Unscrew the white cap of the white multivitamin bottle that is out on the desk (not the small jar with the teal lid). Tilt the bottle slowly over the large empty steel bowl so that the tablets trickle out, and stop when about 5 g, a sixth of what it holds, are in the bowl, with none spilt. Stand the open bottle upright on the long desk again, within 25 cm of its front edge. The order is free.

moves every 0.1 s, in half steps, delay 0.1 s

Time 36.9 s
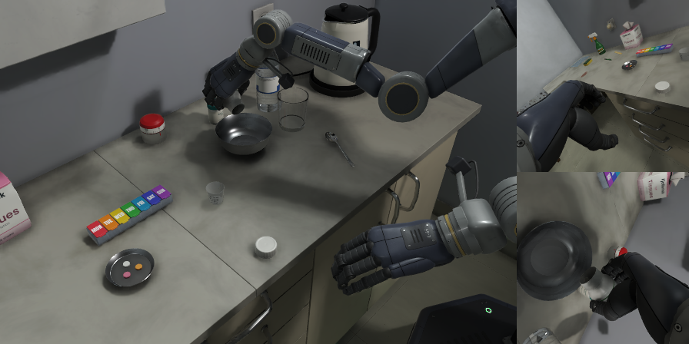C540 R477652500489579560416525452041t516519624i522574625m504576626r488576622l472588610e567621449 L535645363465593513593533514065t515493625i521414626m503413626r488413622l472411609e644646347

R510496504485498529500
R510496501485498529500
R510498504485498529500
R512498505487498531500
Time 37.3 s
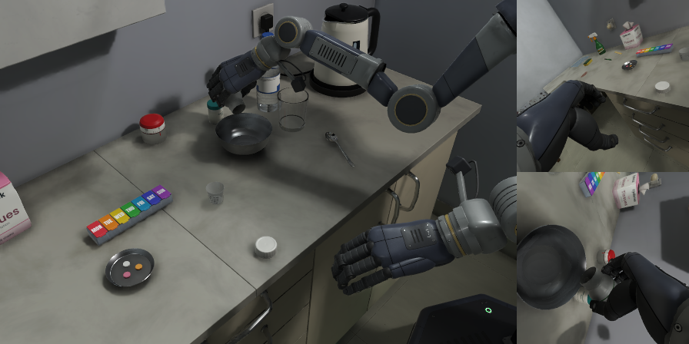C540 R478651501471581550414501449041t516519624i522574625m504576626r488576622l472588610e573627447 L535645363465593513593533514065t515493625i521414626m503413626r488413622l472411609e644646347

R512498505488498532500
R511498502488498532500
R511498502488496532500
R510498501488496532500
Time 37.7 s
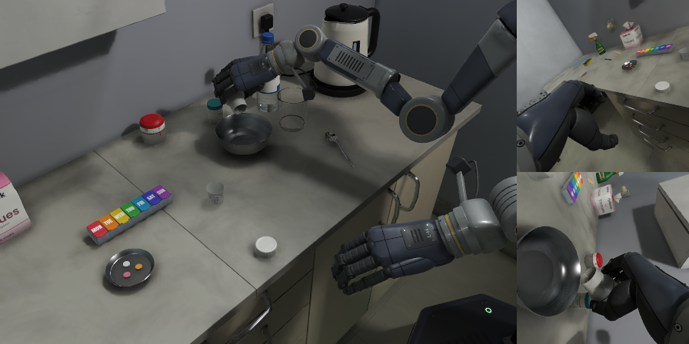C540 R479651501451576542418476448041t516519624i522574625m504576626r488576622l472588610e580632447 L535645363465593513593533514065t515493625i521414626m503413626r488413622l472411609e644646347

R510498501489498531500
R510498501491498529500
R509498502492496527500
R507498501494498522500
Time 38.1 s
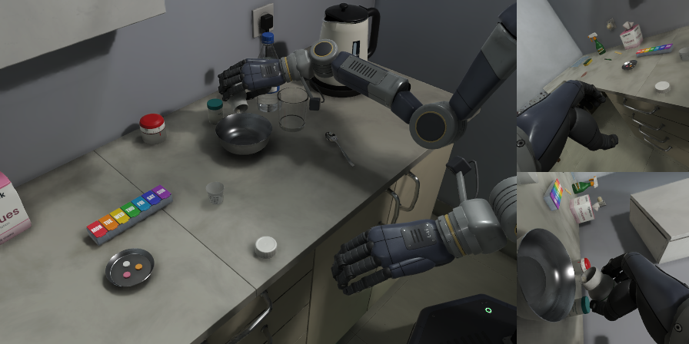C540 R480651502434566535427454449041t516519624i522574625m504576626r488576622l472588610e586637447 L535645363465593513593533514065t515493625i521414626m503413626r488413622l472411609e644646347

R506498500497500513500
R503498497499500502500
R498496496502500491500
R495494496509500481500
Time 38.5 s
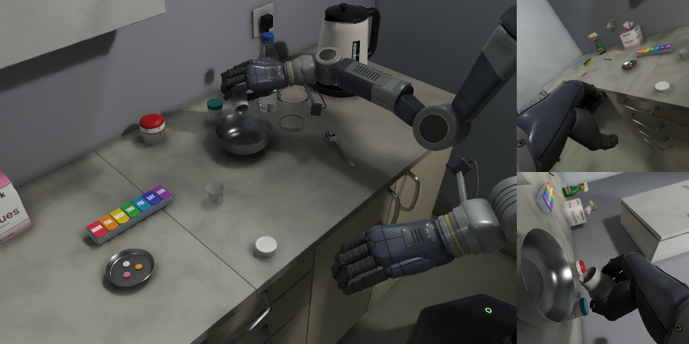C540 R481651502430563533430449450041t516519624i522574625m504576625r488576622l472588610e588638447 L535645363465593513593533514065t515493625i521414626m503413626r488413622l472411609e644646347

R494496495511502472500e474486496
R494496495513504466500
R492496493515506465500
R494494495516506466500
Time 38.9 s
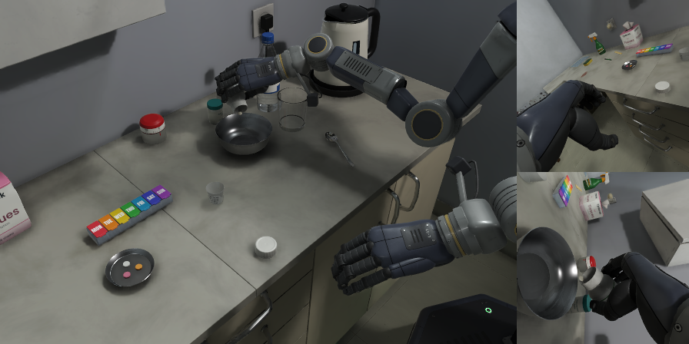C540 R479651501445573541420469448041t516519624i522574625m504576625r488576622l472588610e584635447 L535645363465593513593533514065t515493625i521414626m503413626r488413622l472411609e644646348

R495496493518504468500
R494496495518504468500
R492496493518504468500
R494496492520504467500
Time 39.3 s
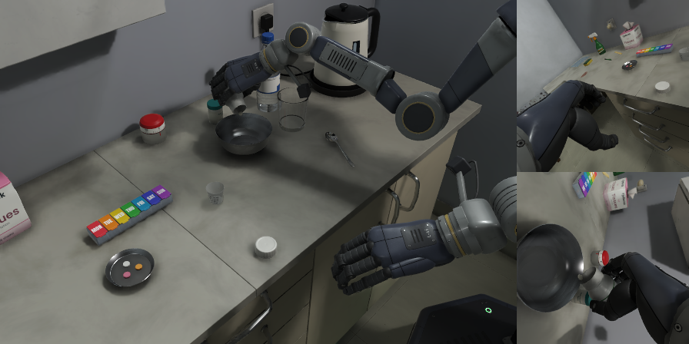C540 R478651501466578552414497448041t516519624i522574625m504576625r488576622l472588610e577630446 L535645363465593513593533514065t515493625i521414626m503413626r488413622l472411609e644646348

R495498493522504469500
R495498493521504470500
R495498493518504473500
R497498495514504481500
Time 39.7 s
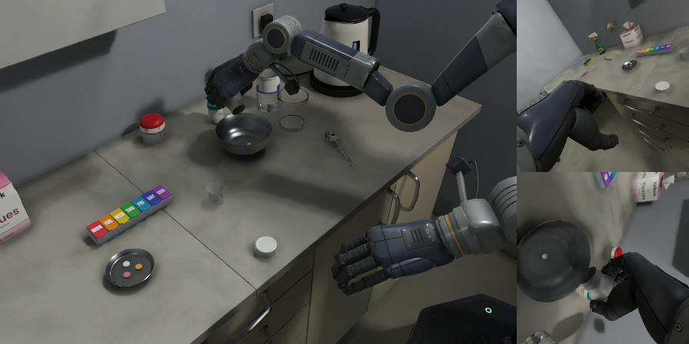C540 R477651500486575564415525453041t516519624i522574625m504576625r488576622l472588610e571625446 L535645363465593513593533514065t515493625i521414626m503413626r488413622l472411609e644646348

R500498497511502488500
hold
hold
hold
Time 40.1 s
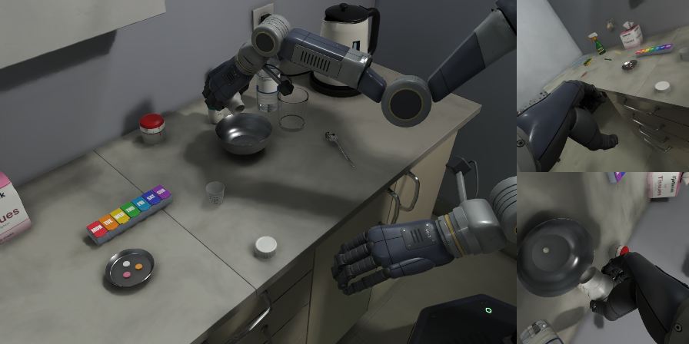C540 R477651500493572569417534456041t516519624i522574625m504576625r488576622l472588610e568622447 L535645363465593513593533514065t515493625i521414626m503413626r488413622l472411609e644646347

hold
R503498500496500505500
R504496498494498510500
R507496501490498518500
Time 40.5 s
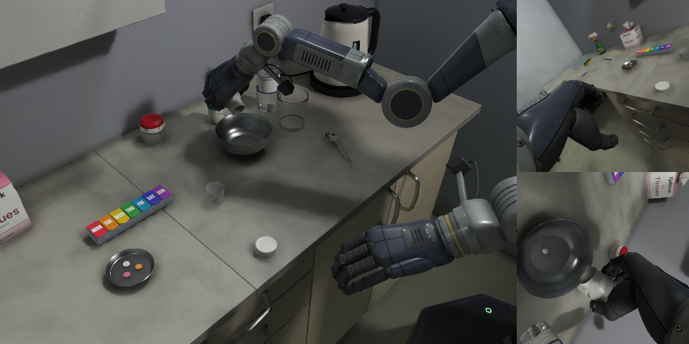C540 R477651500491573568416531455041t516519624i522574625m504576625r488576622l472588610e568622447 L535645363465593513593533514065t515493625i521414626m503413626r488413622l472411609e644646347

R509496502486496525500
R512496505484494531500e528526492
R512496505482494532500
R511498502482496532500
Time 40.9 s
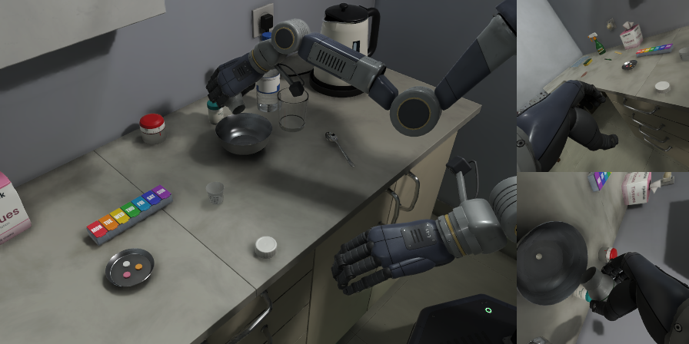C540 R478651500474577559414509450041t516519624i522574625m504576625r488576622l472588610e573627446 L535645363465593513593533514065t515493625i521414626m503413626r488413622l472411609e644646347

R512498505484496534500
R512498505487494534500
R511498502487494534500
R511498502487494534500
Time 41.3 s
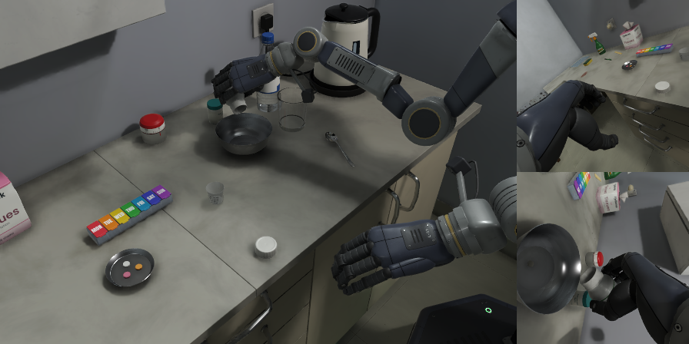C540 R479651501453573549417482447041t516519624i522574625m504576625r488576622l472588610e581633446 L535645363465593513593533514065t515493625i521414626m503413626r488413622l472411609e644646347

R511498502487494534500
R510498501488494535500
R510498501490494533500
R507498501493496523500
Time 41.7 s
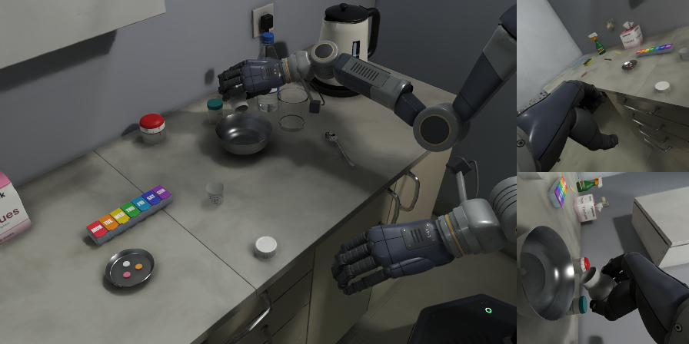C540 R480650501433563540427457446041t516519624i522574625m504576625r488576622l472588610e588638447 L535645363465593513593533514065t515493625i521414626m503413626r488413622l472411609e644646348

R506498500495498514500
R503498497500498503500
R500498497504500493500
R495494496507504482500
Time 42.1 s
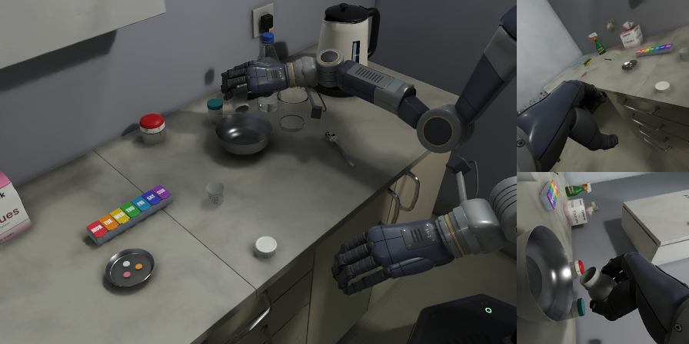C540 R481650501428559537432451446041t516519624i522574625m504575625r488576622l472588610e591639447 L535645363465593513593533514065t515493625i521414626m503413626r488413622l472411609e644646348

R494496495511506472500
R494494495512506468500
R492494493513506466500
R494494495515506468500e464478490
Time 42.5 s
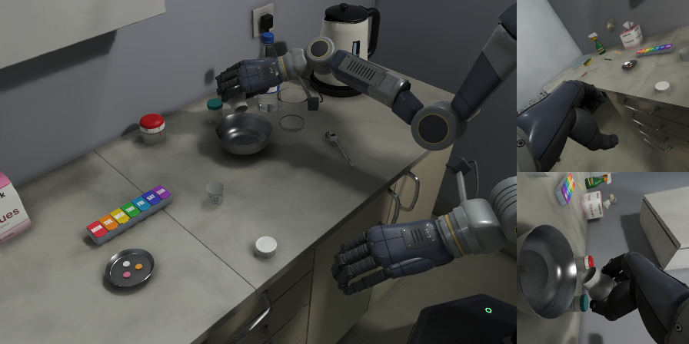C540 R480651501443569545421471446041t516519624i522574625m504575625r488576622l472588610e587637447 L535645363465593513593533514065t515493625i521414626m503413626r488413622l472411609e644646348

R495496493515506468500
R494498495518508468500
R492498493518508468500
R494498495519506469500
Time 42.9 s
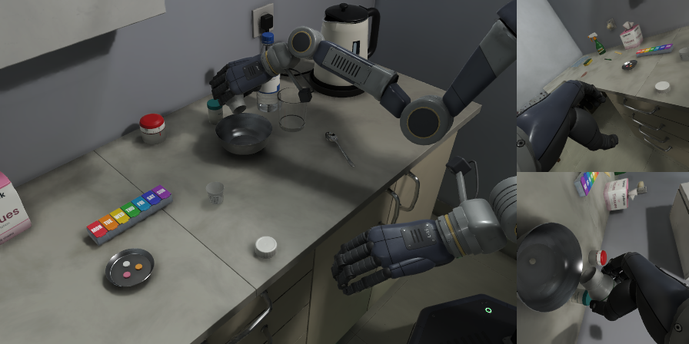C540 R478651500464574556414497448041t516519624i522574625m504575625r488576622l472588610e579632445 L535645363465593513593533514065t515493625i521414626m503413626r488413622l472411609e644646348

R495498493519506469500
R495498493518506470500
R495498493518506473500
R498498496514504481500
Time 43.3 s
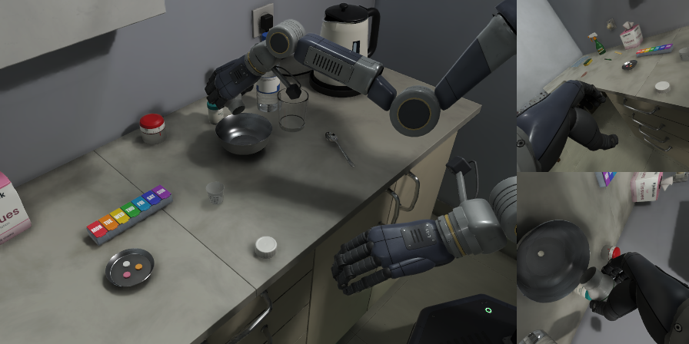C540 R477651500484572567415524454041t516519624i522574625m504575625r488576622l472588610e572626445 L535645363465593513593533514065t515493625i521414626m503413626r488413622l472411609e644646347

R500496497511504488500
hold
hold
hold
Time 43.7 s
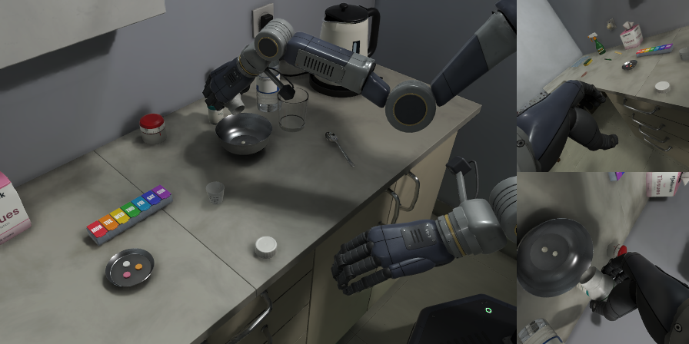C540 R477650499491569572416533458041t516519624i522574625m504576625r488576622l472588610e569623445 L535645363465593513593533514065t515493625i521414626m503413626r488413622l472411609e644646347

hold
hold
hold
hold
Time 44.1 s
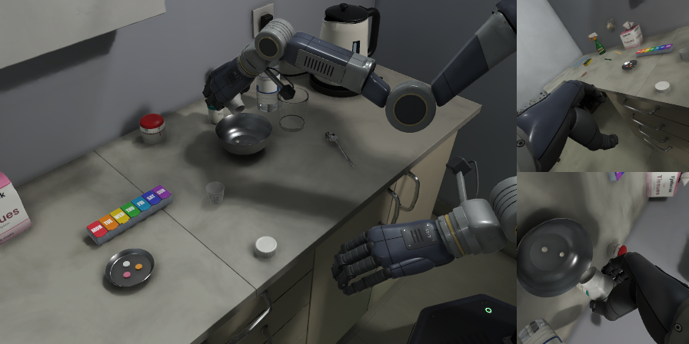C540 R477650499491569572416533458041t516519624i522574625m504576625r488576622l472588610e570624445 L535645363465593513593533514065t515493625i521414626m503413626r488413622l472411609e644646347

hold
R503498500497498503500
R506498500495498509500
R509498502490496518500
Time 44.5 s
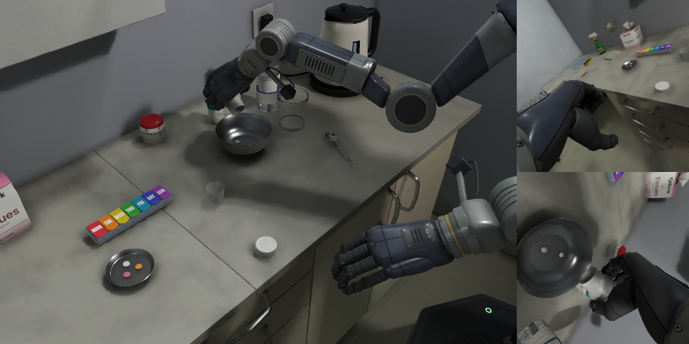C540 R477650499489570571416531456041t516519624i522574625m504576625r488576622l472588610e570624445 L535645363465593513593533514065t515493625i521414626m503413626r488413622l472411609e644646347

R509498502483494525500
R510496504482494530500
R512496505484494531500
R510496504485492532500
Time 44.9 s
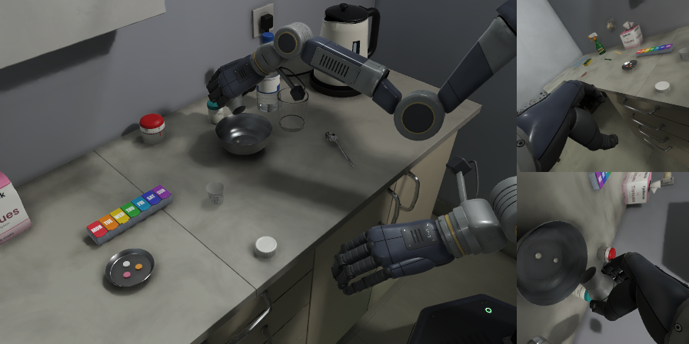C540 R478651500473574562414509451041t516519624i522574625m504576625r488576622l472588610e575629445 L535645363465593513593533514065t515493625i521414626m503413626r488413622l472411609e644646347

R510496504485492532500e533524499
R511498502485492532500e531522501
R511498502487492534500e534522503
R512498505487492534500
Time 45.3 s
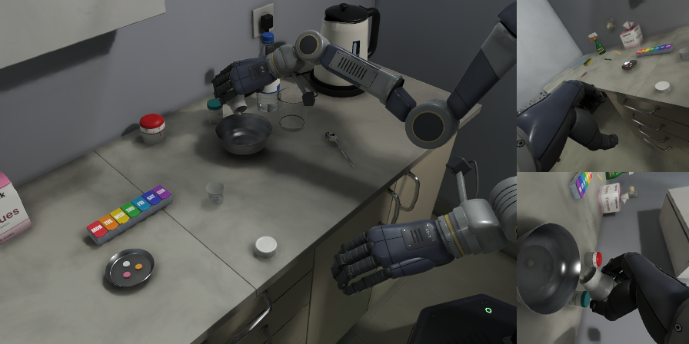C540 R479650500451571552418483446041t516519624i522574625m504575625r488576622l472588610e583634445 L535645363465593513593533514065t515493625i521414626m503413626r488413622l472411609e644646348

R511498502487492534500
R510500501487492534500
R510500501489494531500
R507498501493496523500
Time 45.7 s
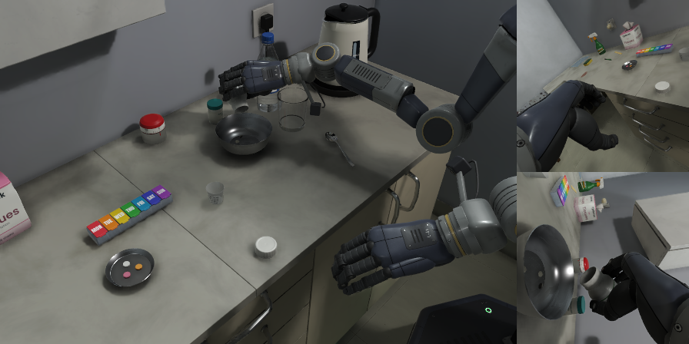C540 R481650501432561542428458444041t516519624i522574625m504575625r488576622l472588610e590638447 L535645363465593513593533514065t515493625i521414626m503413626r488413622l472411609e644646348

R506496500495496514500
R501496498500498503500
R500496497504502493500
R497496495507504482500
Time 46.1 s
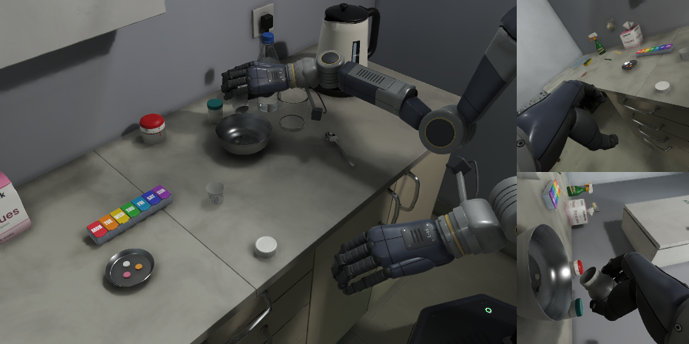C540 R481650501428556540432453444041t516519624i522574625m504575625r488576622l472588610e592639447 L535645363465593513593533514065t515493625i521414626m503413626r488413622l472411609e644646348

R494496495510506474500
R492494493511508469500
R494494495515508468500
R494496495515508468500
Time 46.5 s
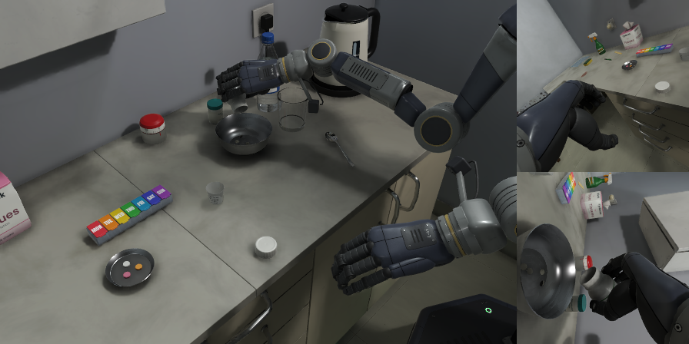C540 R480650500442566548422471445041t516519624i522574625m504575625r488576622l472588610e588638447 L535645363465593513593533514065t515493625i521414626m503413626r488413622l472411609e644646348

R494498495515510468500
R495498493516508469500
R494496495518508468500
R494498495519508469500
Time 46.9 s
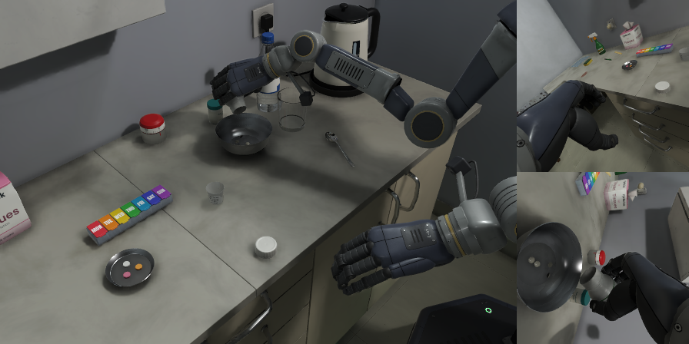C540 R479650500462571559415497448041t516519624i522574625m504575625r488576622l472588610e582634445 L535645363465593513593533514065t515493625i521414626m503413626r488413622l472411609e644646348

R494498492518508470500
R495498493519508472500
R495496496518508473500e468472491
R498498496514506481500
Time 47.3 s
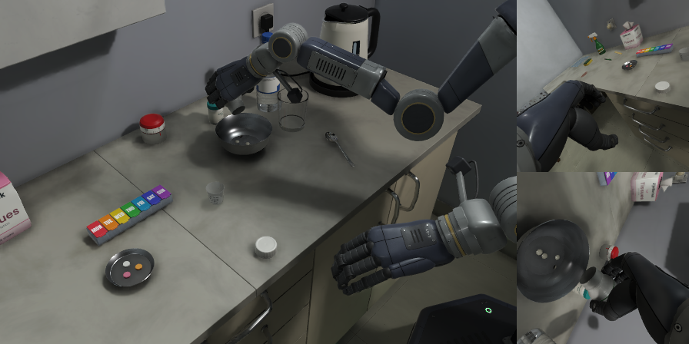C540 R478650499482569570414524455041t516519624i522574625m504575625r488576622l472588610e574628444 L535645363465593513593533514065t515493625i521414626m503413626r488413622l472411609e644646347

R500498497509504489500
hold
R503498500501500498500
hold
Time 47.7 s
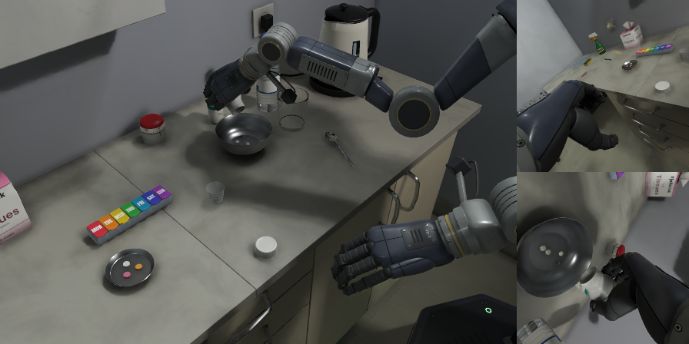C540 R477650499489566574415532459041t516519624i522574625m504575625r488576622l472588610e571625443 L535645363465593513593533514065t515493625i521414626m503413626r488413622l472411609e644646348

hold
hold
hold
hold
